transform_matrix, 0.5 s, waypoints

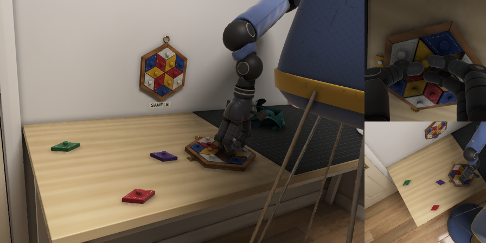R 399 -165 827, 1 0 -100, 3 100 0, 2, tips 0 -15 159, 15 13 160, -15 8 158. Base. Camera -49 601 1216, 62 -71 -34, -72 -69 12
matrix: -0.999 0.033 0.011 0.399 0.033 0.999 0.002 -0.165 -0.011 0.003 -1.000 0.827; gripper: 0.002; thumb: 0.000 -0.015 0.159; index: 0.015 0.013 0.160; middle: -0.015 0.008 0.158
base: 0.000 0.000 0.000

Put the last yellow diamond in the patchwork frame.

matrix: -0.999 0.031 0.012 0.398 0.031 1.000 0.003 -0.167 -0.012 0.004 -1.000 0.818; gripper: 0.005; thumb: 0.000 -0.017 0.158; index: 0.015 0.014 0.160; middle: -0.015 0.010 0.158
